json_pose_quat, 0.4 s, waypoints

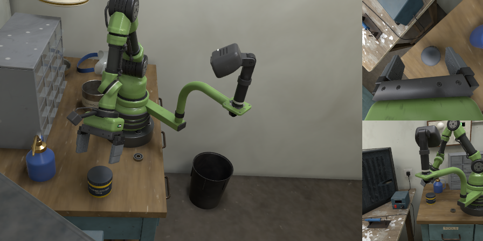R 266 151 157, 42 24 -88, 25 -96 -15, 94. Camera 705 682 779, -68 -45 -58, -63 76 15
{"arm": {"position": [0.266, 0.151, 0.157], "rotation": [0.102, -0.963, -0.106, -0.227], "gripper": 0.094}}

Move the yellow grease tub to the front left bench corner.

{"arm": {"position": [0.246, 0.142, 0.031], "rotation": [0.032, -0.946, -0.099, -0.307]}}
